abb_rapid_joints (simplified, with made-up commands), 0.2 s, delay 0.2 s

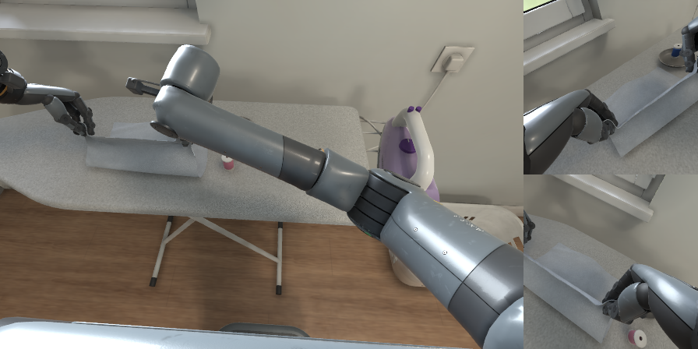R joints 55 2 -55 85 30 -88 78, 524 201 967, -26 24 -94, 97 5 -25, 0, tips 16 39 124, 24 50 125, 6 47 124, -14 42 57. L joints 12 80 -11 97 94 -67 6, 524 441 971, -29 -23 -93, -95 18 25, 0, tips 14 -52 121, 25 -59 125, 6 -67 122, -14 -57 120. Torso joints 690. Camera 120 5 1432, 56 3 -83, 6 -100 0
T_ROB_R: MoveAbsJ [54.9,1.9,-55.0,85.1,30.2,-87.7,78.1], v10, fine, tool0;
T_ROB_R: g_MoveTo 0.0;
T_ROB_R: Set_thumb [16.3,39.2,123.7];
T_ROB_R: Set_index [23.7,50.2,124.8];
T_ROB_R: Set_middle [5.6,47.5,123.9];
T_ROB_R: Set_ring [-13.5,42.4,57.1];
T_ROB_L: MoveAbsJ [11.7,80.2,-11.5,96.9,94.1,-67.4,6.2], v10, fine, tool0;
T_ROB_L: g_MoveTo 0.0;
T_ROB_L: Set_thumb [14.0,-51.6,120.5];
T_ROB_L: Set_index [24.5,-58.7,124.9];
T_ROB_L: Set_middle [5.6,-67.0,122.5];
T_ROB_L: Set_ring [-13.5,-57.2,119.8];
Set_torso [689.5];

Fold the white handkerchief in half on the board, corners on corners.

T_ROB_R: MoveAbsJ [59.7,1.0,-56.0,69.1,39.4,-78.1,74.7], v400, fine, tool0;
T_ROB_R: Set_thumb [21.3,69.6,109.2];
T_ROB_R: Set_index [22.7,32.7,116.9];
T_ROB_R: Set_middle [5.6,35.5,115.9];
T_ROB_R: Set_ring [-13.5,42.9,56.5];
T_ROB_L: MoveAbsJ [28.4,68.1,-24.5,80.8,86.0,-73.4,6.2], v400, fine, tool0;
T_ROB_L: Set_thumb [20.3,-72.0,109.6];
T_ROB_L: Set_index [22.5,-39.7,117.9];
T_ROB_L: Set_middle [5.6,-65.4,122.3];
T_ROB_L: Set_ring [-13.5,-56.6,119.9];
